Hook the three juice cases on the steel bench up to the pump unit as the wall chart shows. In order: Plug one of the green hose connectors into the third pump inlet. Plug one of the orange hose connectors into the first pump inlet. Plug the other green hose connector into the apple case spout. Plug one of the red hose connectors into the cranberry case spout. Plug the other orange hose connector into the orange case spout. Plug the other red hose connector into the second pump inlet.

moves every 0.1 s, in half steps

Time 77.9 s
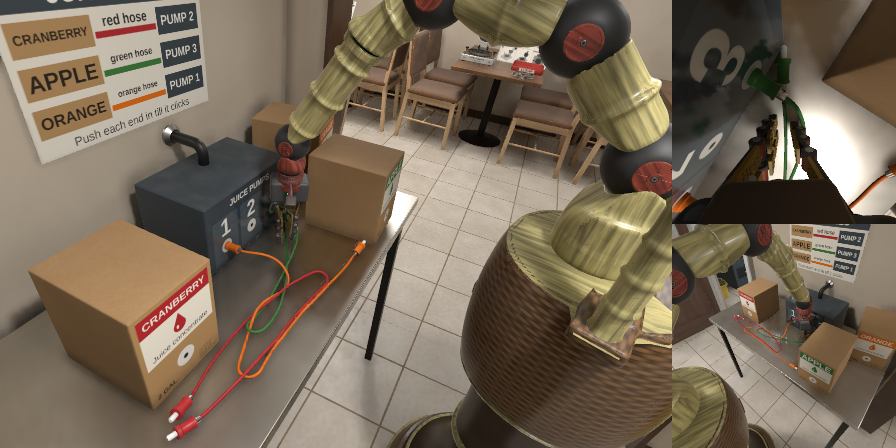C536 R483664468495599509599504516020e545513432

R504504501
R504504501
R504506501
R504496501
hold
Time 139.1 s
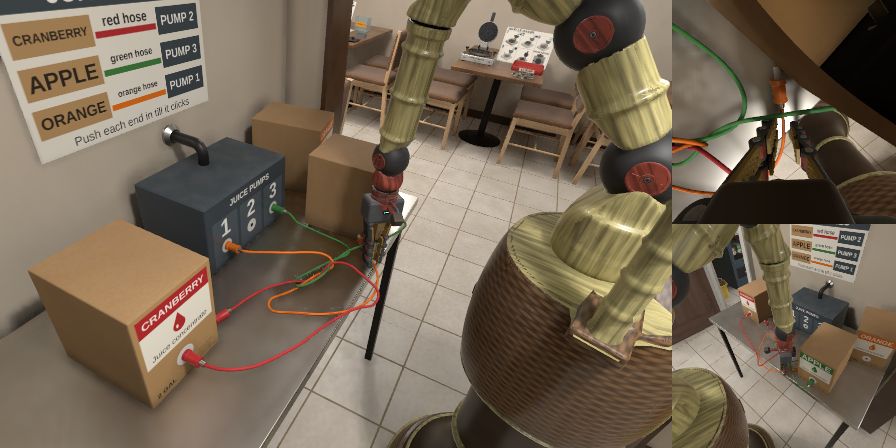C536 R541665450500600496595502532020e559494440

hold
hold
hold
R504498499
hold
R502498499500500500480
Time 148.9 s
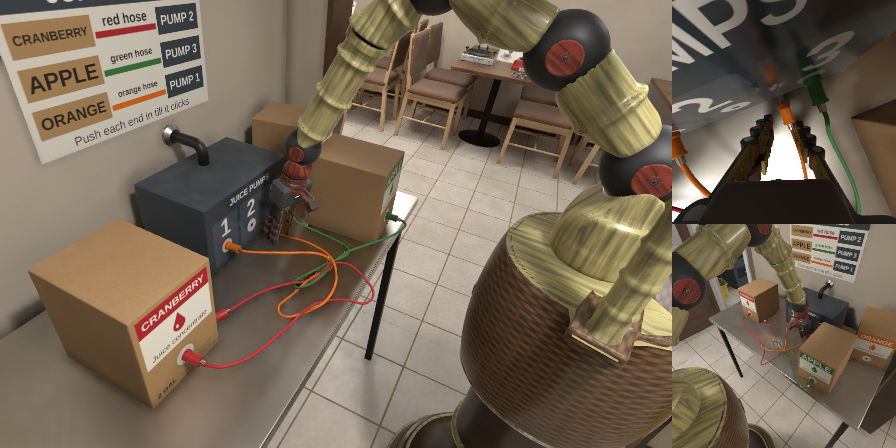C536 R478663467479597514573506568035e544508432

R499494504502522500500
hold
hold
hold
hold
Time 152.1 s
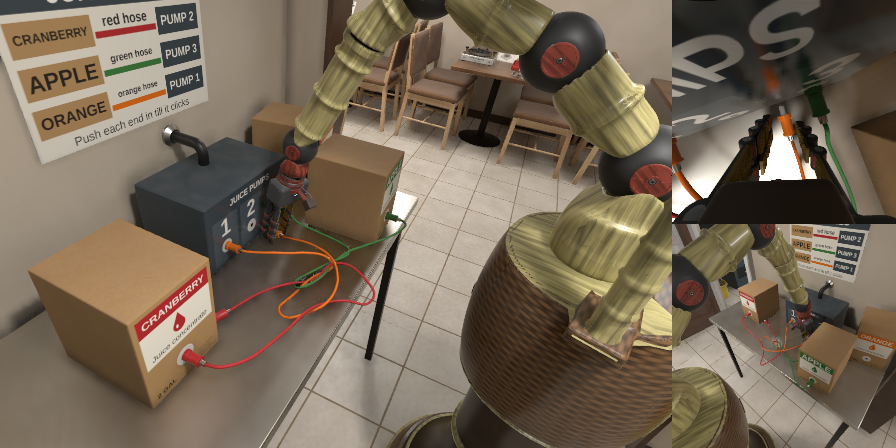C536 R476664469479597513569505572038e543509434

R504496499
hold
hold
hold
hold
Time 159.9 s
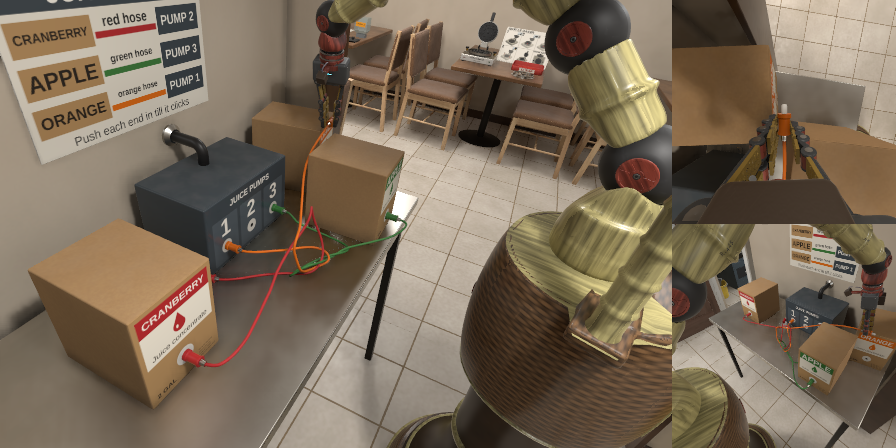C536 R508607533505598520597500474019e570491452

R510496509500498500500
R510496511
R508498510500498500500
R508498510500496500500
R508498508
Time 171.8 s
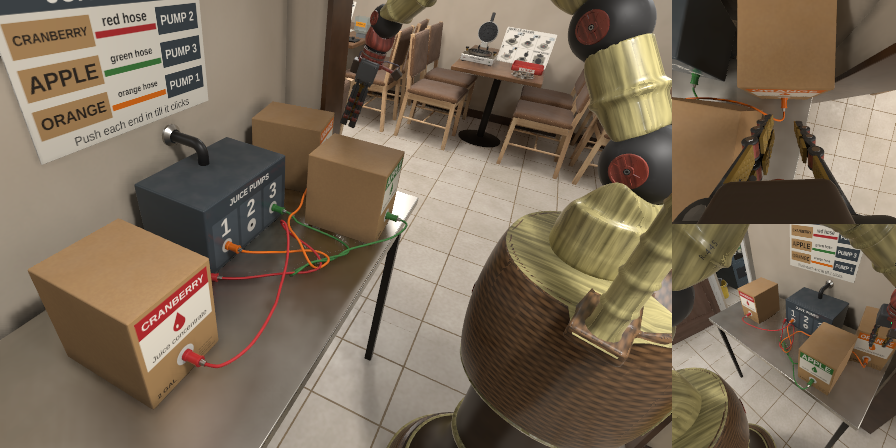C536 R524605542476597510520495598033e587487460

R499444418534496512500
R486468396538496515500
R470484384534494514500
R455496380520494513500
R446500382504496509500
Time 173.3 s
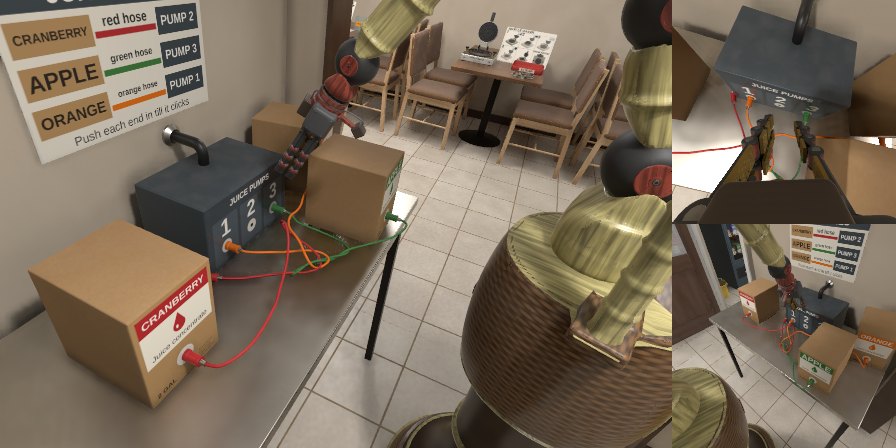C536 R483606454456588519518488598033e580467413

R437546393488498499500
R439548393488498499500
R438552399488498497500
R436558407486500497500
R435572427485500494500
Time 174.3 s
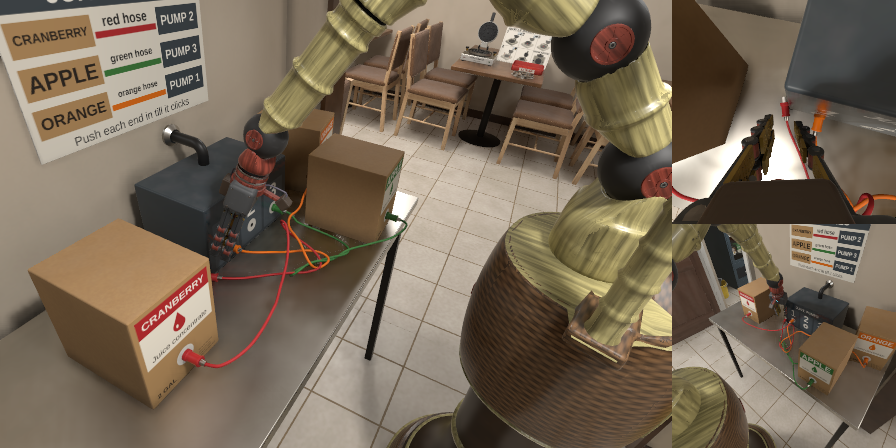C536 R453641423467594499516506599033e545496408

R488534499
R496512499
hold
hold
hold
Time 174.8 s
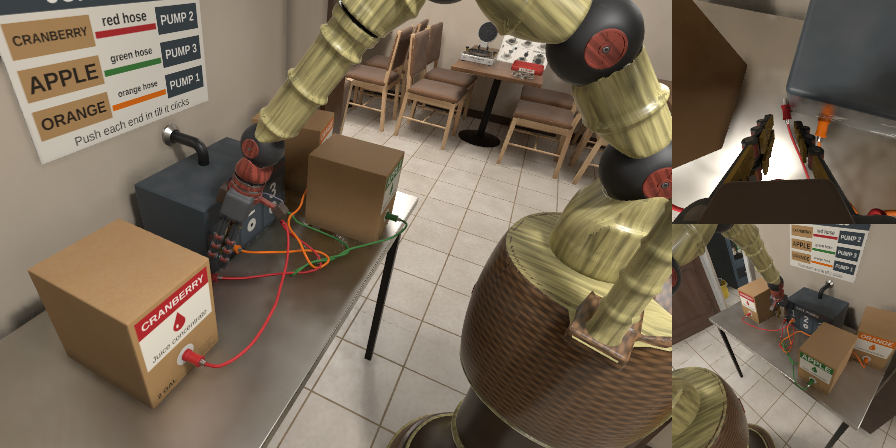C536 R451646423466594499515507599033e542501409

hold
hold
R503496503
hold
hold
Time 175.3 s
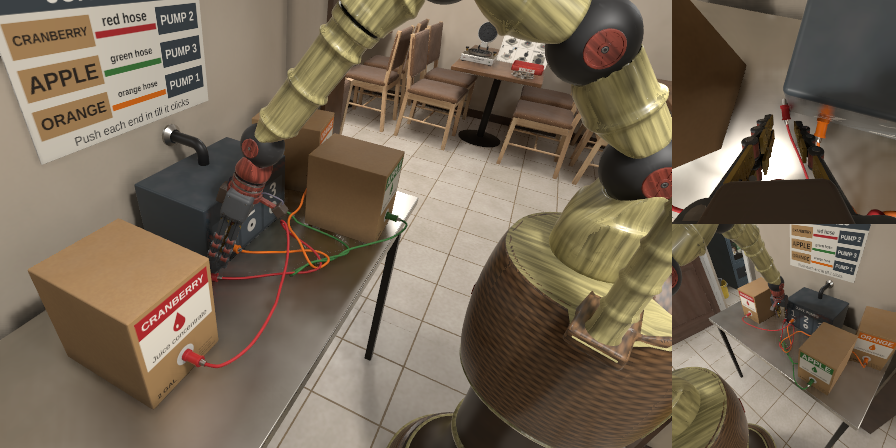C536 R451646424466594499515507599033e542501409

R504496501
hold
R502498500500502500515
R499506498500512498500
R493514494503522497500
R492518492503526495500
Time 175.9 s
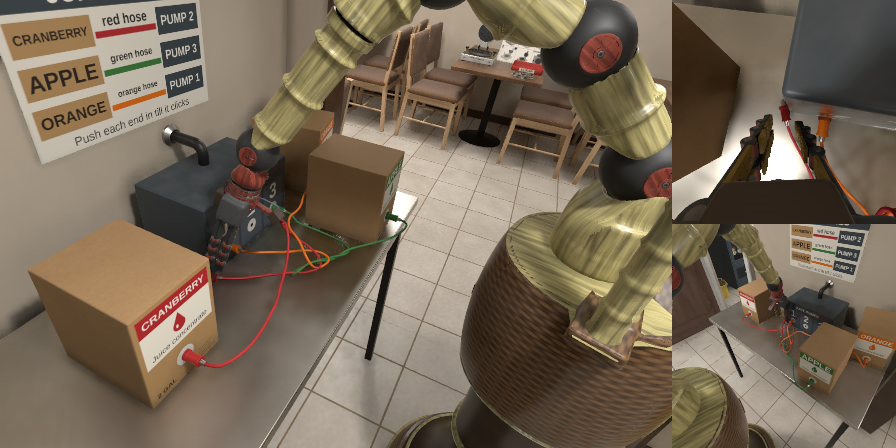C536 R450648423468595503526506596038e540503408

R491518494503526495500
R493516494503526495500
R493516496501524494500
R494522499
R496528501500504500500
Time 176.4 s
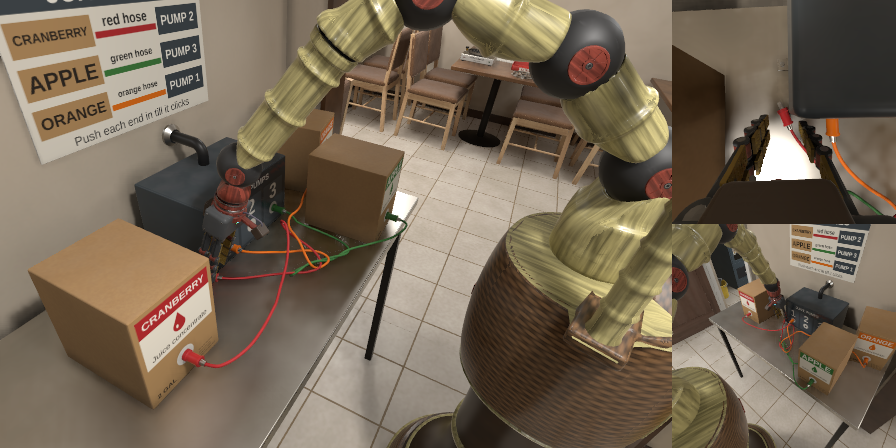C536 R447655422474596509543503590048e535509404

R496530501
R495524503
R498514501
hold
hold
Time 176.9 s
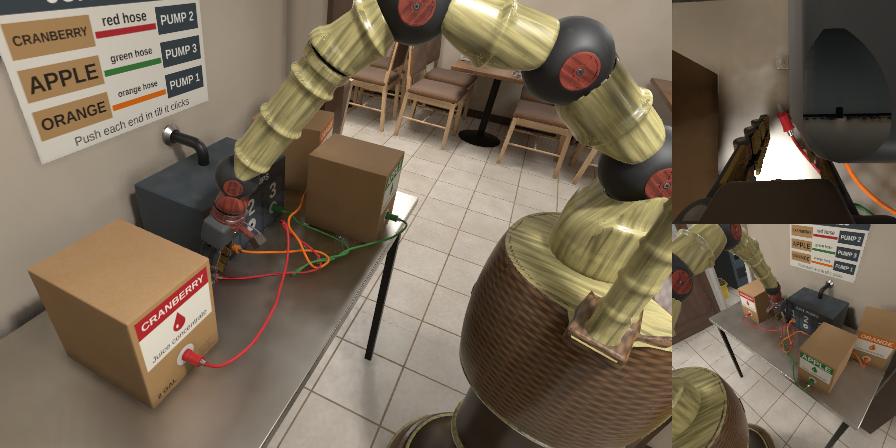C536 R446660422474596509543503590048e533514405

R504494499
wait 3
R502494499
hold
hold
R504496501
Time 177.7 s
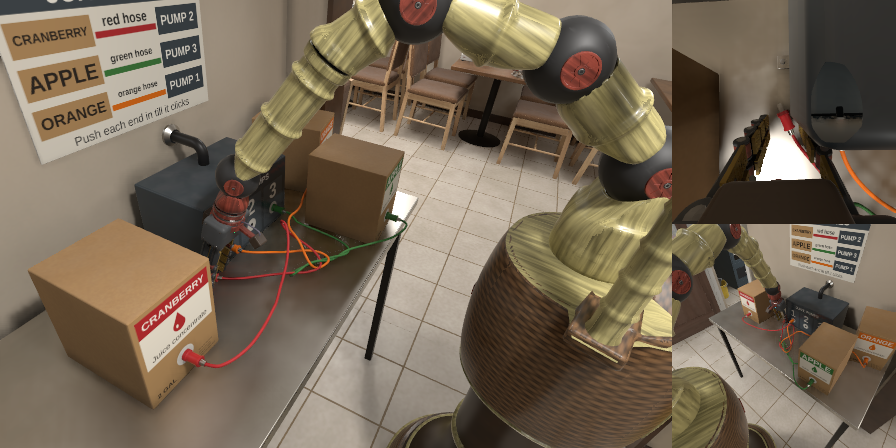C536 R446660422473596509543503590048e533514404

hold
R502500500
R501506502
R500510502
R500510502
R500506502
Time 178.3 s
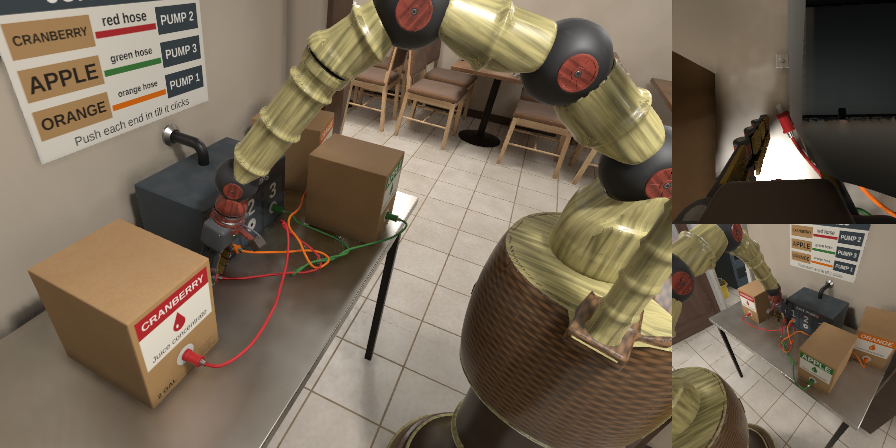C536 R445662422474596509543503590048e532516405

hold
Re486510499
hold
hold
hold
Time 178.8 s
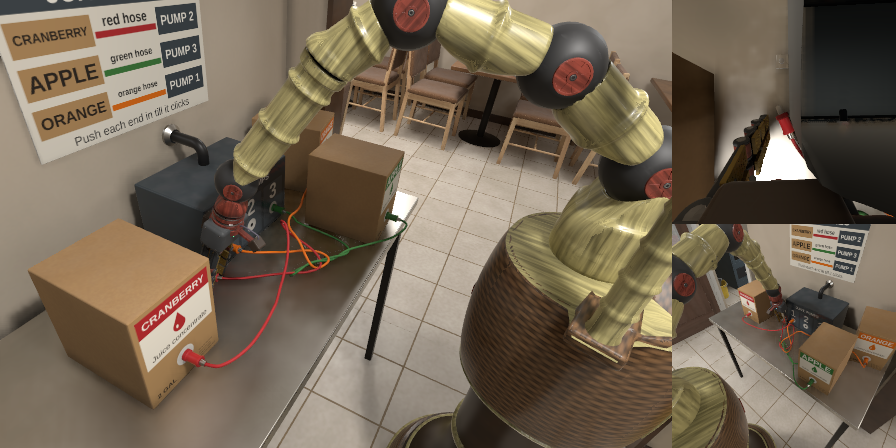C536 R445662423473596509543503590048e531516405

hold
hold
R502500500
R502504500
R502506500
R500506502
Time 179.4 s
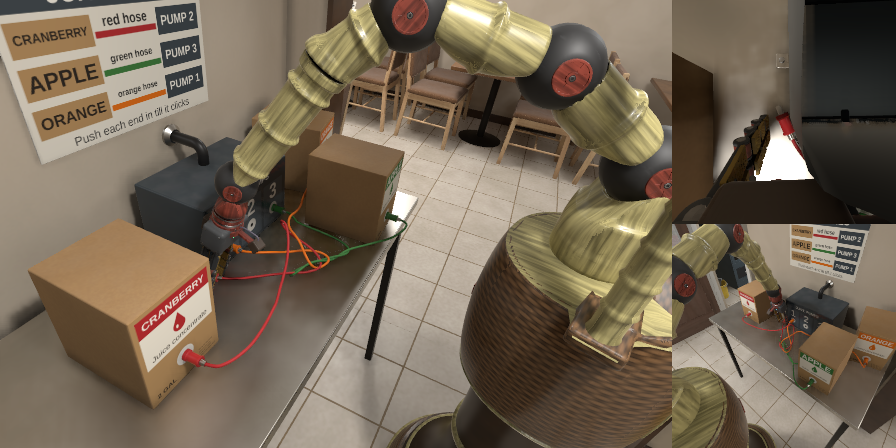C536 R445663423473596509543503590048e531517405

R504496501
hold
hold
hold
hold
hold
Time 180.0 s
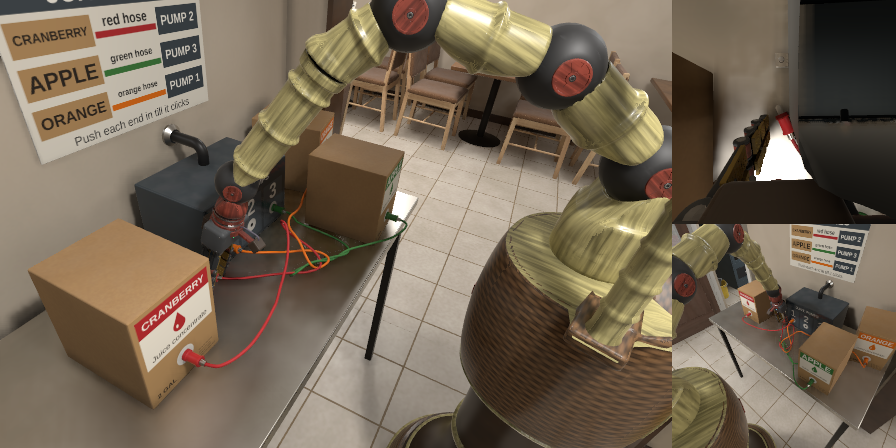C536 R445663423474596509543503590048e531517405

R502496499502502500460
R504496499502502500460
R504496499500500500460
hold
R504496501500500500460
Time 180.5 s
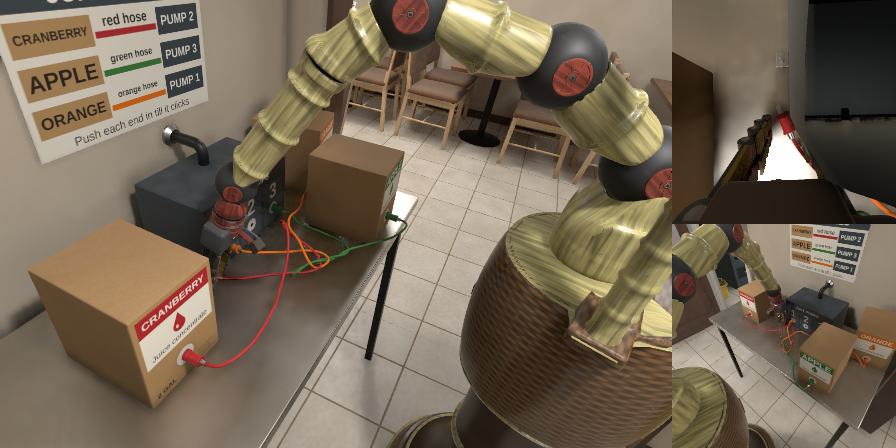C536 R445663422474596509543503590036e531517405

R504496501500500500460
hold
hold
R506498501
hold
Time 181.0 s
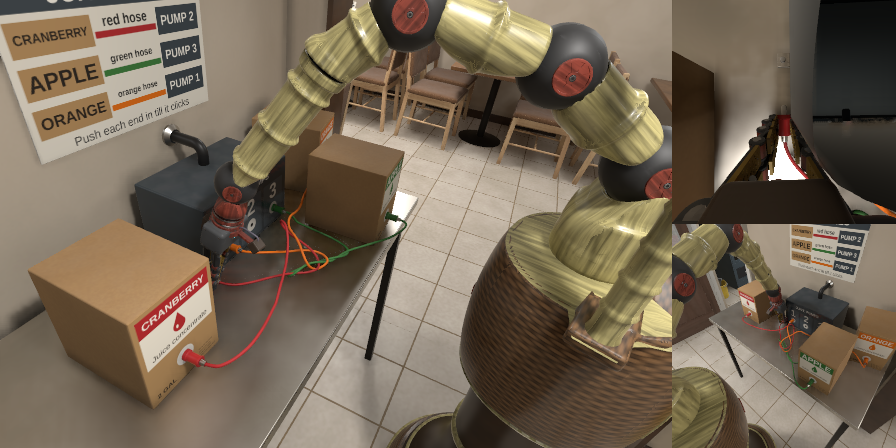C536 R445663422474596509543503590019e531516405

hold
hold
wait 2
R512474501
R521448499
R536426504501502502500
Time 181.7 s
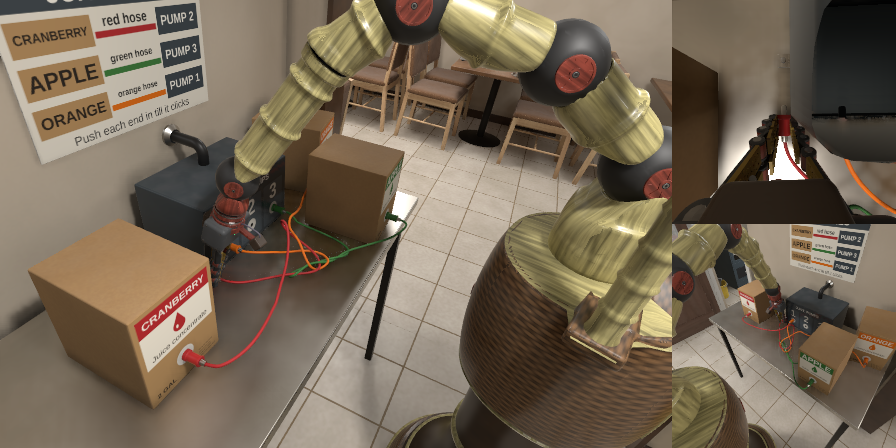C536 R446659422473596509542504591019e533512405

R552420514503502505500
R563424527503500507500
R572438550503504503500
R562462566
R549490580502500499500
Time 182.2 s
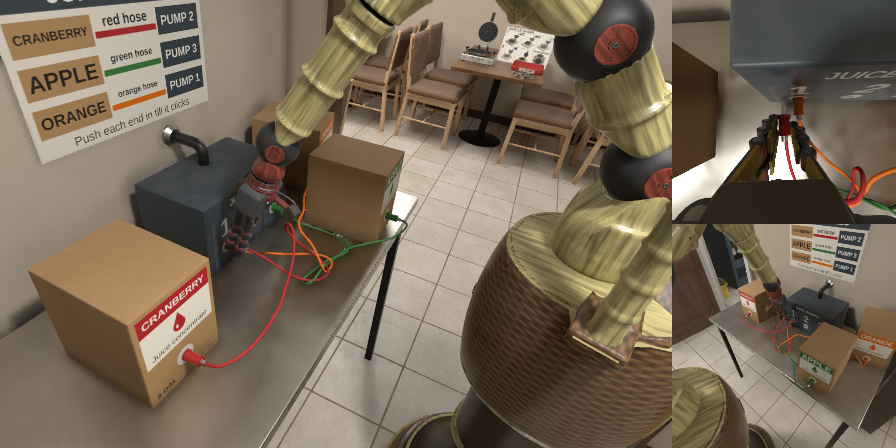C536 R462643431468594511543504590019e546495409

R541510586503498495500
R537514585501498494500
R539508577502500492500
R541502567502500492500
R531506551501500494500
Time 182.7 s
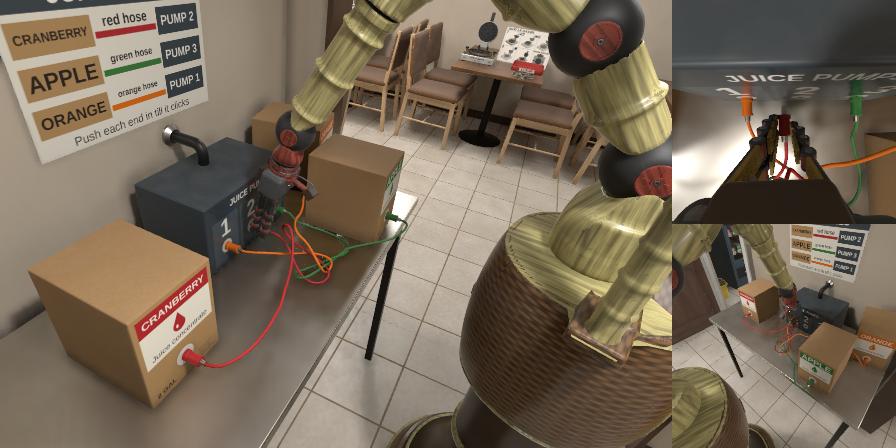C536 R471646452474596511542501591019e549496421

R518516535501500496500
R504526519
R496526509
R497514503
R502500500500500500500
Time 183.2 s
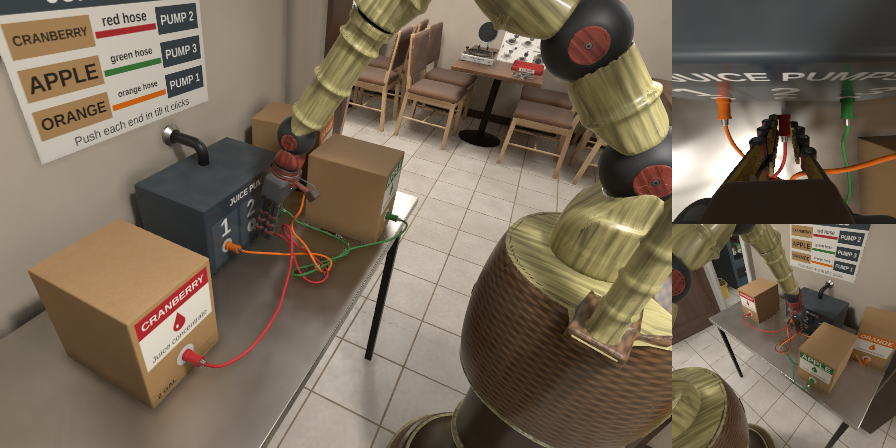C536 R472652457476596512542499591019e546501425

hold
hold
hold
hold
hold
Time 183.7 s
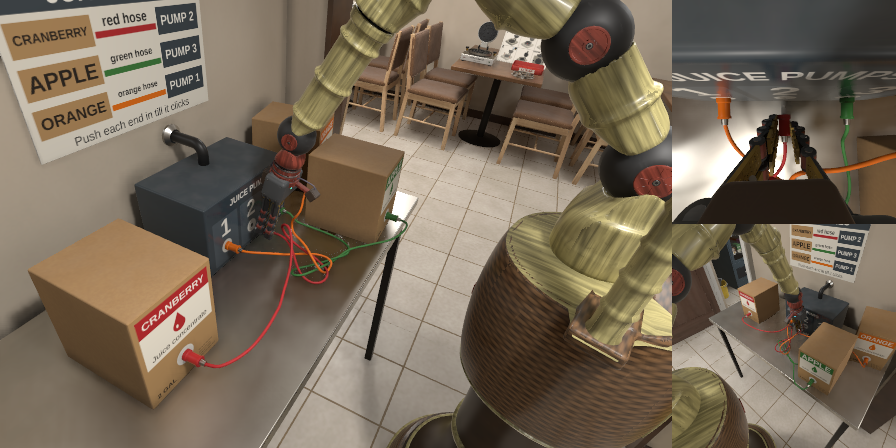C536 R472652457476596512542500591019e546501425

hold
hold
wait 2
R501496502
R499496504501498502500
R499496506501498504500
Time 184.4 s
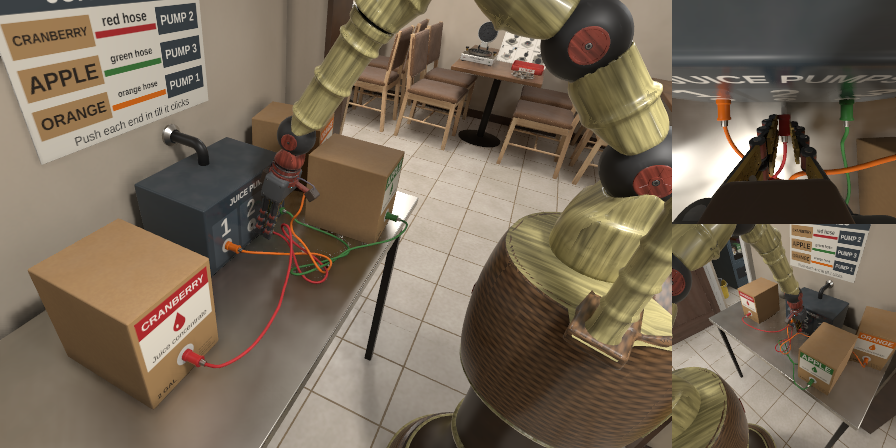C536 R472652458475596512541499591019e546501425

R501496506
R499494506
R495496505
R493496504
R493496504
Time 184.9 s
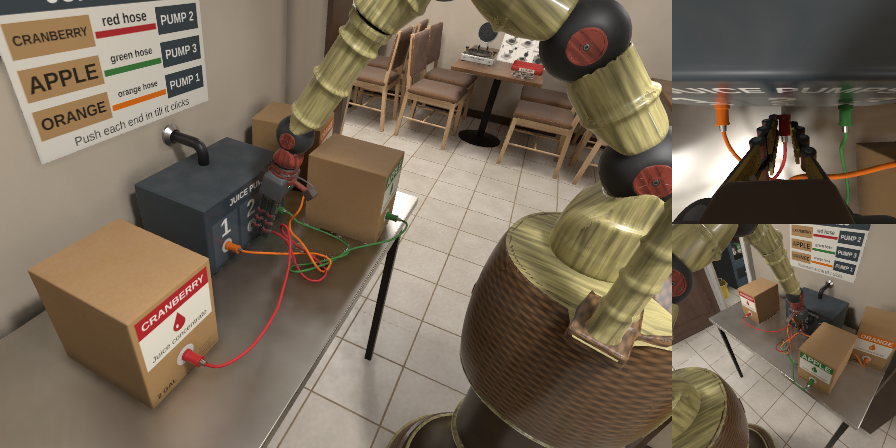C536 R470652459474596512541500591019e546502426

R493494504
R493496504
R490496506501500502500
R486496507
R502496500500500502500
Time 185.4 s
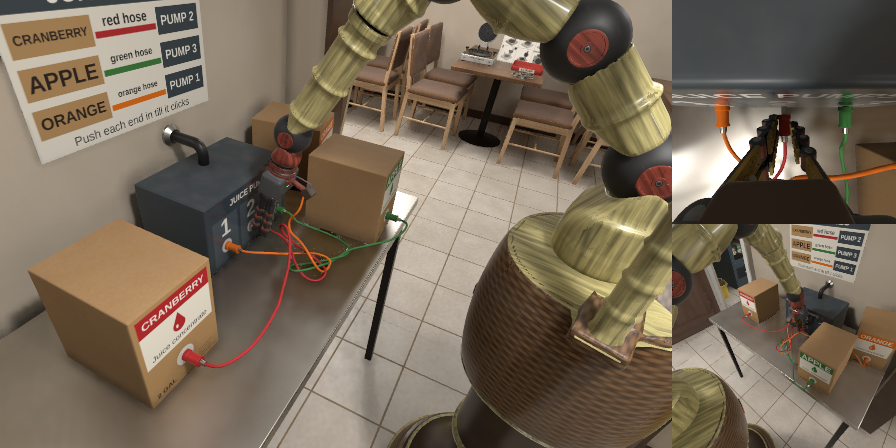C536 R470652460475596512541500591019e545503426

hold
R504500499
hold
hold
hold
R500496500502498500500
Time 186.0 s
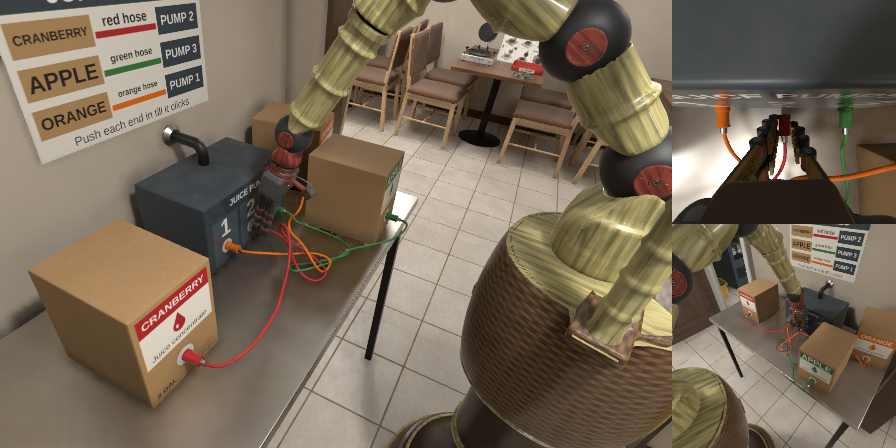C536 R469652460474596512542500591019e546502426

R497498503501498502500
R493498504
R490500506
R488500507
hold
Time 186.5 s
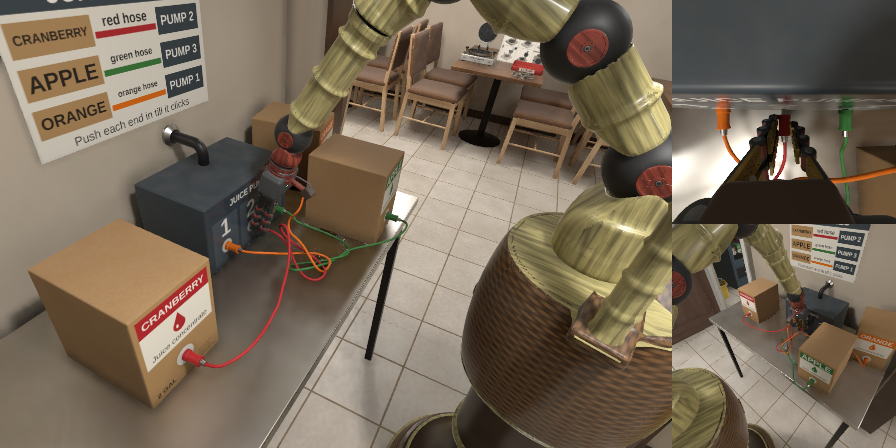C536 R468652460473596512541500591019e545503426

hold
hold
R499500504500498500500
R495500505
R492500506
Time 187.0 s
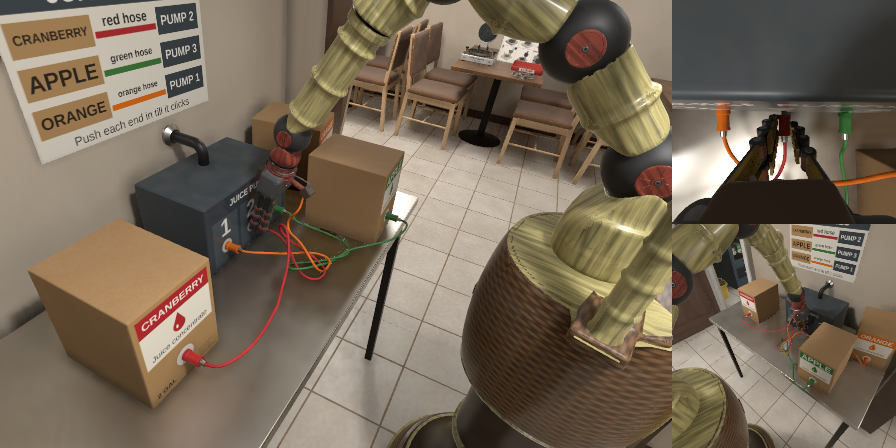C536 R468652460473596512540500592019e545503427

R488500507
R486500509
R481500510
R479500511
R478498513
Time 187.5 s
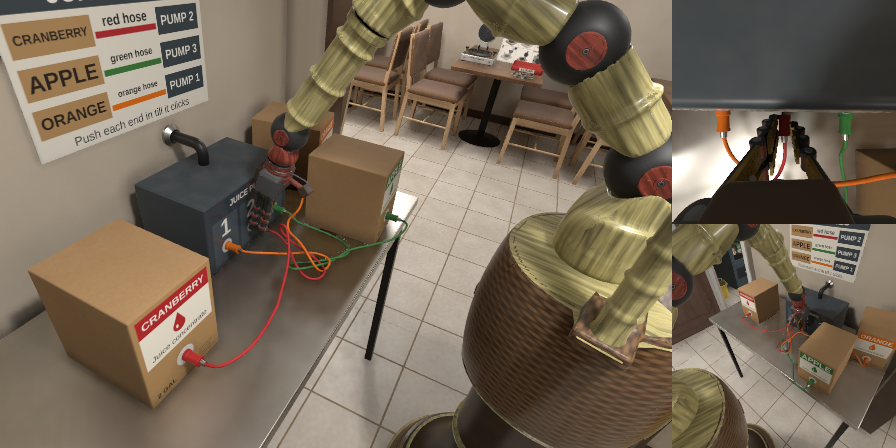C536 R467652461475596511540500592019e544505427

R478498513
hold
R486496509
R492498506
R497498503
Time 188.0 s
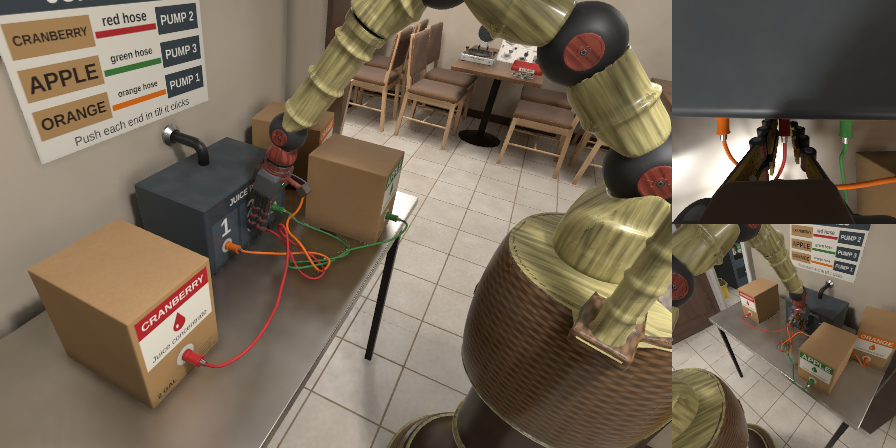C536 R467652461474596511540500592018e544505427

R502498500
R506498499
R507498497
hold
hold
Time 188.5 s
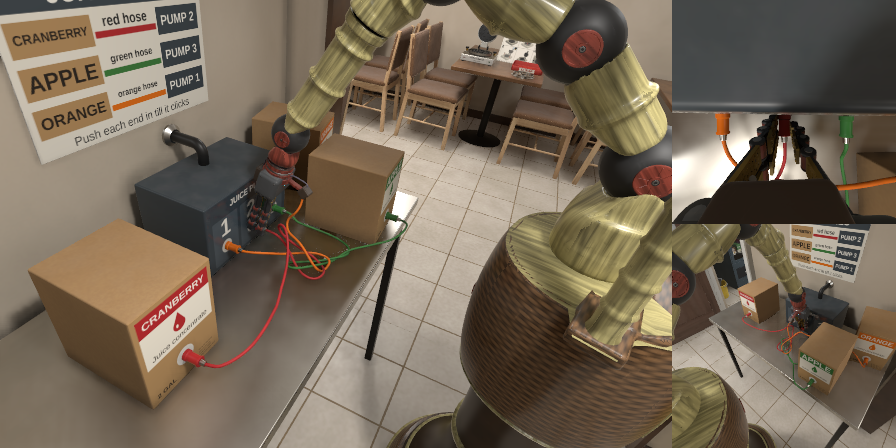C536 R467652461473595512540500592018e545503427

R509498498
hold
hold
R504494499500500500500
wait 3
R504496499500500500532
hold
hold
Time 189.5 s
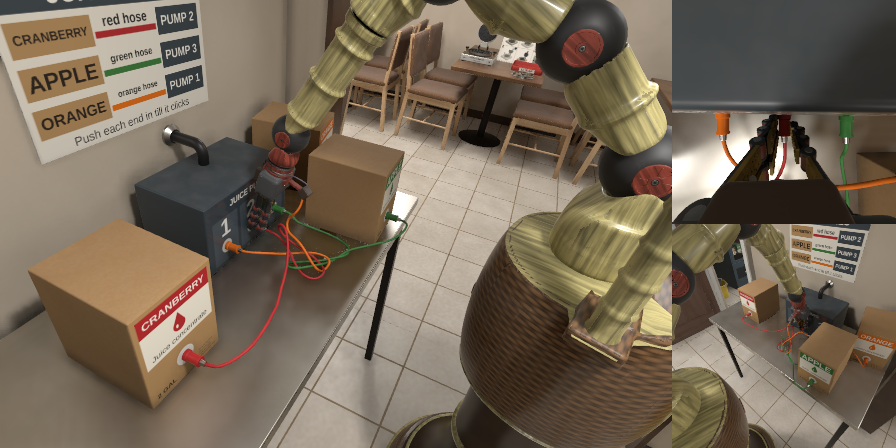C536 R467652461472595512540500592018e545503426

hold
hold
hold
hold
R502496500
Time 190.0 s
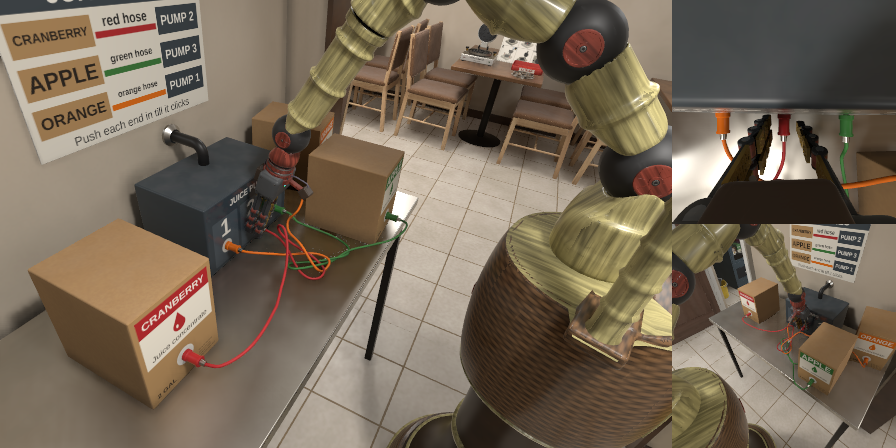C536 R467652461473595512540500592044e545503426

hold
hold
R507486497
R516466494
R525442490
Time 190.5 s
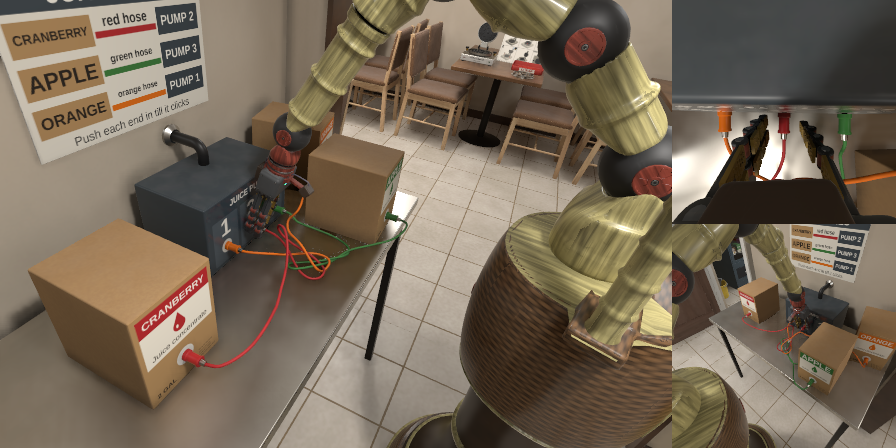C536 R468650460473595512540500592051e547501426

R532422487501500502500
R536414486503500507500
R541410483504500509500
R543408482504500509500
R543406482504500509500
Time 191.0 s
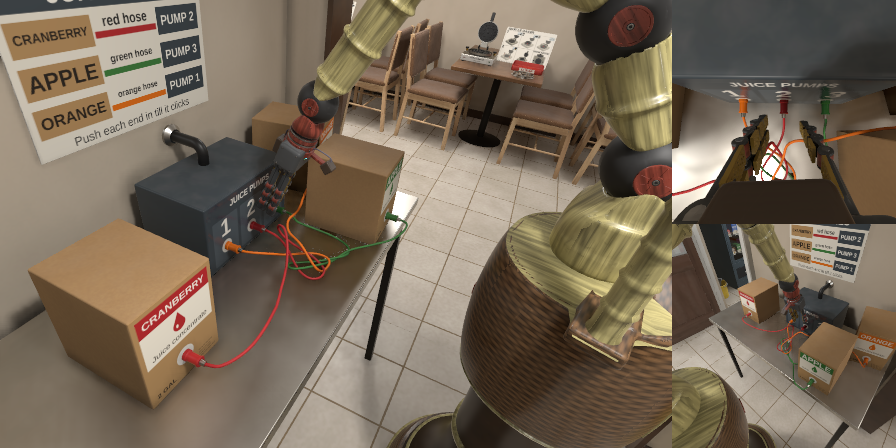C536 R478628456466593515540500592051e562482419

R543406484504500509500
R543408482504500507500
R541408483504500507500
R539412483502500509500
R536420486502500509500
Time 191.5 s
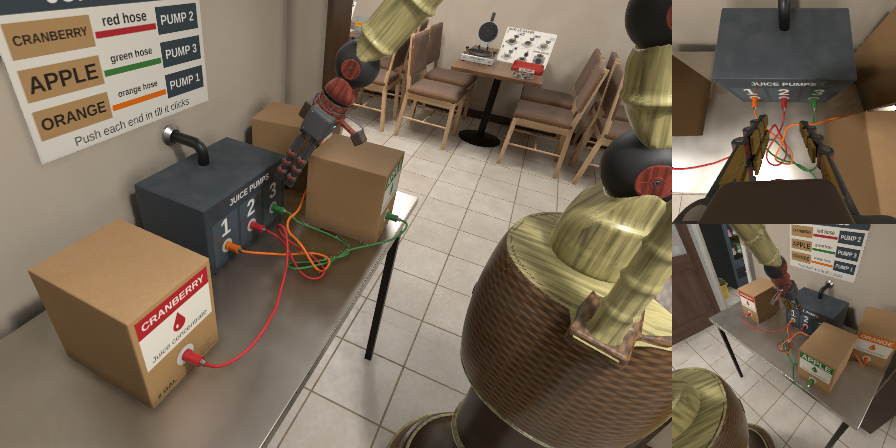C536 R488604451458589518540500592051e582465410

R534432487503502507500
R527442490503500505500
R523450491503500505500
R518462494
R511480496
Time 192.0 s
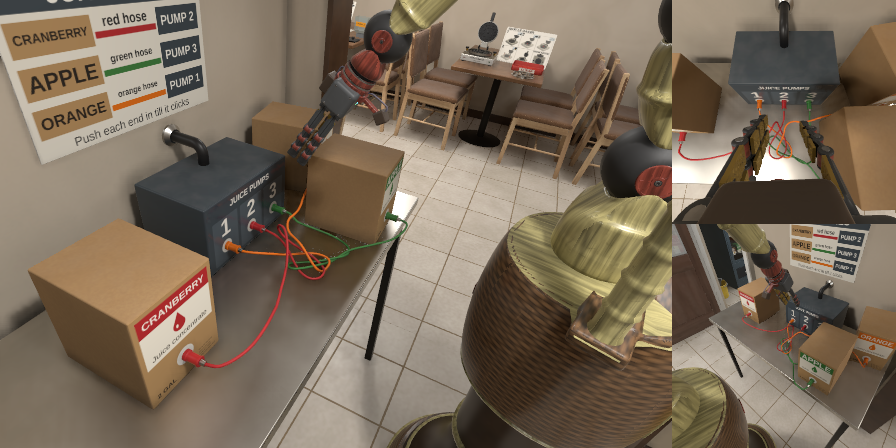C536 R495590448454586521540500591051e596458404

hold
hold
hold
hold
hold
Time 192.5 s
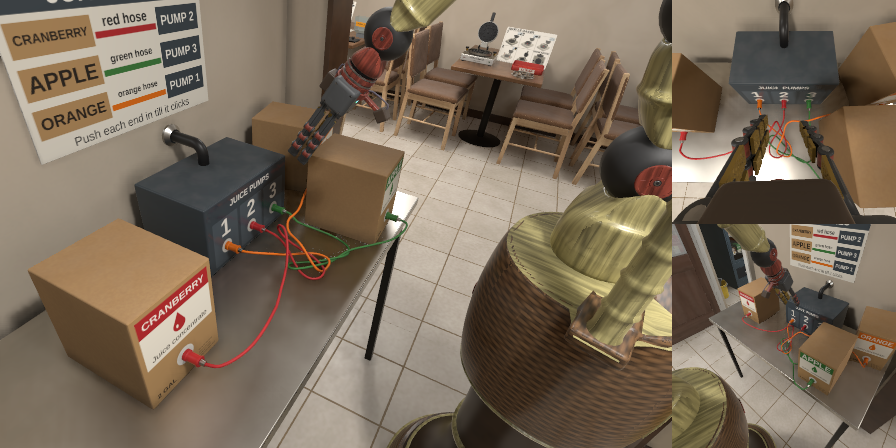C536 R495590448454586521540500591051e597458404

hold
hold
hold
hold
hold
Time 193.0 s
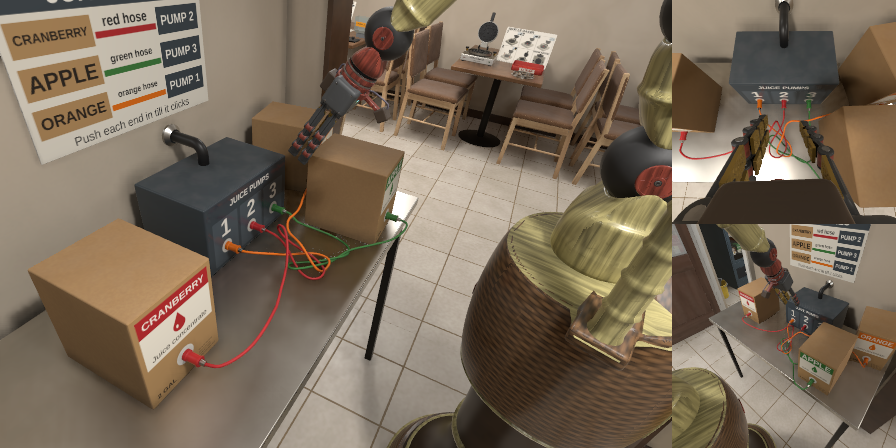C536 R495590448454586521540500591051e597458404

hold
hold
hold
hold
hold
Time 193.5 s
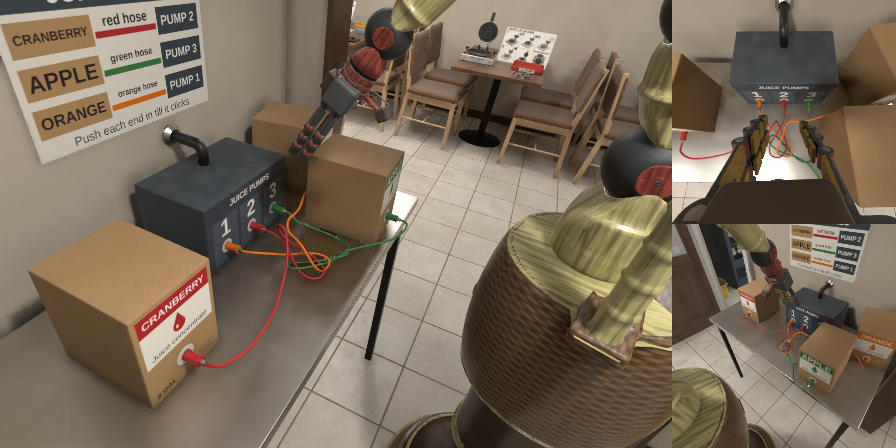C536 R495590448454586521540500591051e597458404

done
